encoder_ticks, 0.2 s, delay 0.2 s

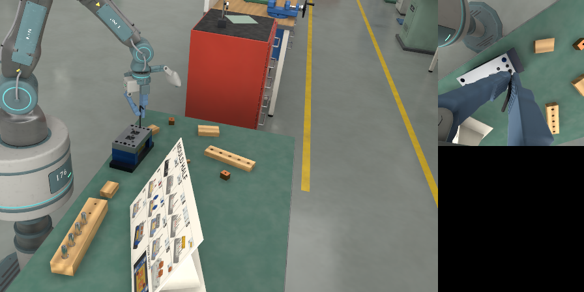R joints -33 13 126 0 42 78, 373 220 153, 0 -1 -100, 71 71 -1, 4. Torso joints 195. Base. Camera 906 -1093 924, -14 83 -53, 97 23 11
1675,2195,3478,2045,2522,2935,4,195,0,0,2048

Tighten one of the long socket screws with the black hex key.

1670,2198,3476,2037,2526,2465,0,195,0,0,2048
